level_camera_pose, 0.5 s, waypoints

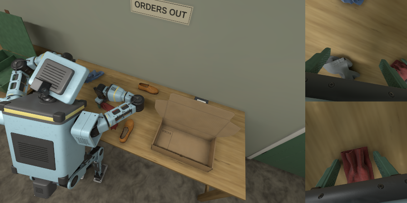R -368 1053 758, -15 99 8, 49 0 87, 74. L -576 900 883, 0 100 0, 98 0 -18, 110. Base. Camera 1071, 5 79 61, 100 -6 0
R408763439485599508549500587074 L356725471500600500598500482110 B500500500

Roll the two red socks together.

R408763439485599508549500587023
